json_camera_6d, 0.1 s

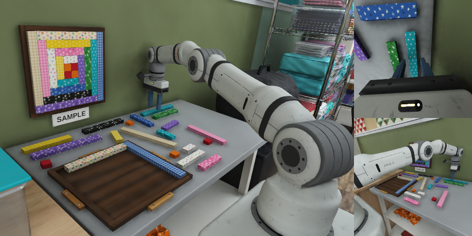R -102 -57 1189, -9 92 37, -76 -30 57, 40. Base. Camera 434, 9 -92 -37
{"arm": {"position": [-0.102, -0.057, 1.189], "rotation": [-0.639, 0.229, -0.735, -0.764, -0.304, 0.569], "gripper": 0.040}, "base": [0.000, 0.000, 0.000]}

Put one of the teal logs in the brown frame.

{"arm": {"position": [-0.102, -0.052, 1.191], "rotation": [-0.639, 0.229, -0.735, -0.764, -0.305, 0.569], "gripper": 0.040}, "base": [0.000, 0.000, 0.000]}
